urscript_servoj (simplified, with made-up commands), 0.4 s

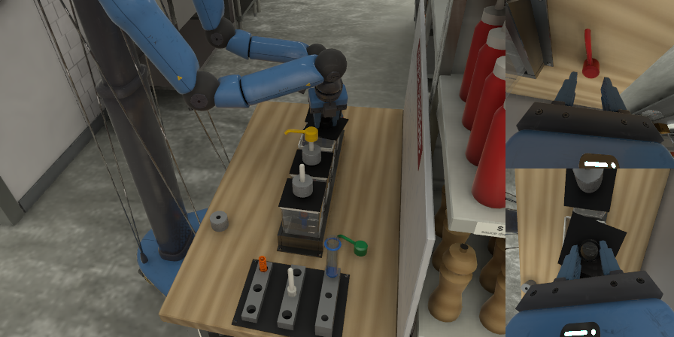R joints -13 19 86 21 -105 90, 517 -36 214, -10 33 -94, 95 31 1, 37. L joints 6 4 78 1 -61 -1, 523 258 55, 34 3 -94, -8 100 0, 46. Torso joints 826. Base. Camera 656 -1042 920, -26 71 -65, 96 26 -10
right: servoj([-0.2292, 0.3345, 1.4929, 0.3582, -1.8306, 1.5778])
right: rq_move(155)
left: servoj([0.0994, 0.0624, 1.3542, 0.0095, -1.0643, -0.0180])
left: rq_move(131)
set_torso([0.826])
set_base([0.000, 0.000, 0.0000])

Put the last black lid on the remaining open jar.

right: servoj([-0.2641, 0.3306, 1.4391, 0.3551, -1.8411, 1.3961])
right: rq_move(193)
